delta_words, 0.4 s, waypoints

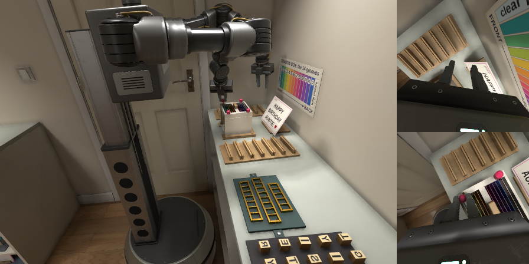R 104 351 1018, 12 86 49, 98 0 -22, 17. L 336 318 1101, 11 99 12, 74 -1 -67, 38. Base. Camera 515, -4 47 88, 100 8 0

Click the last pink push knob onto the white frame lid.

R right 1 down 1 away 2 close 17 L right 0
